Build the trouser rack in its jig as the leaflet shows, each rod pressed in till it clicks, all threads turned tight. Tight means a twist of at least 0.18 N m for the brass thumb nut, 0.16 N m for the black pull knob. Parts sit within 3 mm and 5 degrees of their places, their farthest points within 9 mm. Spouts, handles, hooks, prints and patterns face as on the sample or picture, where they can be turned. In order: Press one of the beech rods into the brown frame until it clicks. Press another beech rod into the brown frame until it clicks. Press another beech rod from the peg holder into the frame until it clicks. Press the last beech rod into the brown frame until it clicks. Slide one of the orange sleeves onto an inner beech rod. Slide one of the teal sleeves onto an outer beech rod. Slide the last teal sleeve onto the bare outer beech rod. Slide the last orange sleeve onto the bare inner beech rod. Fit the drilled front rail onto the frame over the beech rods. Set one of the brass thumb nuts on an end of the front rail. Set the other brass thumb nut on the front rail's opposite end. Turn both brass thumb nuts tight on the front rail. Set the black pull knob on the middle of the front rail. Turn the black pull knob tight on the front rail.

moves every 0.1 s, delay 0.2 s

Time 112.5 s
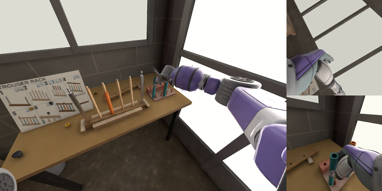C540 R521604406459588522547500588017t515531624i524564626m506563626r490540563e576551315 L396493311524491597597500476096t515512623i521394624m504394625r487393622e412573251 E473540

Rt501509498
Ri499495498r500500497
R500499500
R500492500r500501497
R500482500
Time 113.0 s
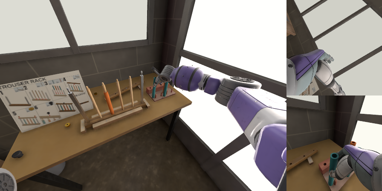C540 R521604406459588522547500588017t515530625i523563625m507562626r490541559e576551315 L396493311524491597597500476096t515512623i521394624m504394625r487393622e412573251 E473540

R499469500e504486502
R496461500r500501498e502483503
R483458497501498500500e496485505
R469460495502496499500e489487507
R459461492502495499500
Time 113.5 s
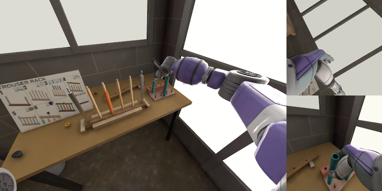C540 R520590406459588522547499588017t515530625i523563625m507562626r490542556e578546316 L396493311524491597597500476096t515512623i521394624m504394625r487393622e411573251 E473540

R458463490502495499500
R457463487502494499500
R457465485502494498500
R457467482502495499500
R458469480502495499500e478486507
